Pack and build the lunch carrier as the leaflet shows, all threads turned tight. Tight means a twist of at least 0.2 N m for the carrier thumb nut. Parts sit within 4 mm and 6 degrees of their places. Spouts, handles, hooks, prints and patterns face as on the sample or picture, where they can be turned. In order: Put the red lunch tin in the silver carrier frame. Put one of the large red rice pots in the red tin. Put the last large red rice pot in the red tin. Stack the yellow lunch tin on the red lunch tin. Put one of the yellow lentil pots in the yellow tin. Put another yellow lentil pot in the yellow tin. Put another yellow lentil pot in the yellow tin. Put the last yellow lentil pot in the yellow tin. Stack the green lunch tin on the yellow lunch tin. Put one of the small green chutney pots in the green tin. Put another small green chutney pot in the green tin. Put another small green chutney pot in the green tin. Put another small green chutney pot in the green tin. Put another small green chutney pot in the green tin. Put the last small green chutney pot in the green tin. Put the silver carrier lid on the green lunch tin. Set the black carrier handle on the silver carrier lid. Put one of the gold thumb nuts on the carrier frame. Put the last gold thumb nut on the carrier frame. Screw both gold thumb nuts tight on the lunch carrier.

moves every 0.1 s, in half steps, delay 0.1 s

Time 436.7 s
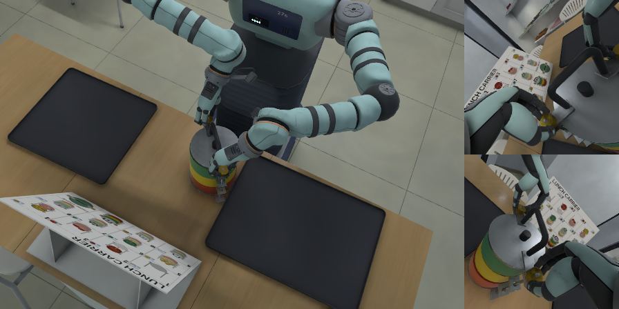C560 R501736416500600500445500417019t513523604i520555605m505554605e451677475 L512736377500600500595500531019t512476604i520445605m504445605e604696407

R497490506500498500500 L499488506500496500500
R493490507500496500500 L499488508500494500500
R487490511498492500500 L497490514498492500500
R481490512498488500500 L496490518498488500500
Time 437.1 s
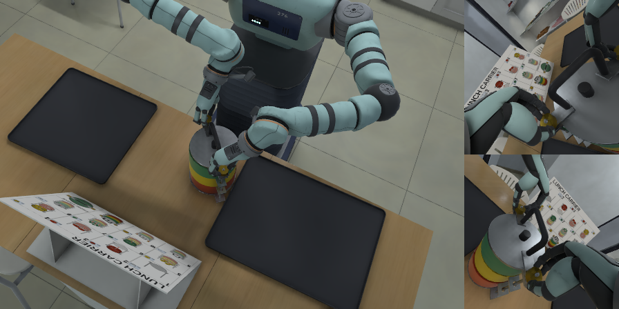C560 R500736416500600500446500416019t514523604i521555605m505554605e450677476 L512735377500600501594500534019t512476604i520445605m504445605e604696407

R472490515500484500500 L494490521500486500500t504476491
R468490515500482500500 L491490525500482500500e490482503
R466492516500480500500 L491490527500480500500t503477491m500511495
R462486516500478500500 L491490529498478500500t503477492i498513496
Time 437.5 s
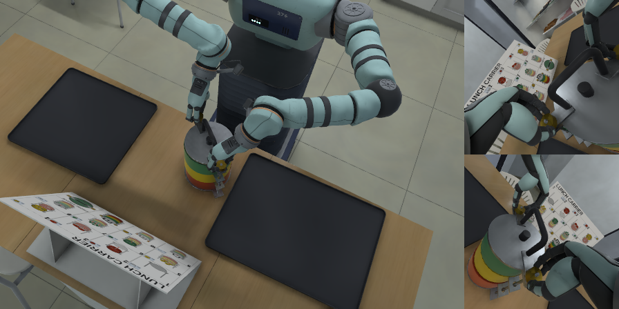C560 R493736419500600500457500410019t514523604i521555605m505554605e444678482 L510735381500600500589500545019t513476604i520445605m504445605e604693408

R460486516500476500500 L488490533498476500500t503478492i498512496
R460488516500476500500 L488490535500476500500
R460490516500476500500 L488490535500474500500t503479492m501510496
R460490514498476500500 L490490535500474500500
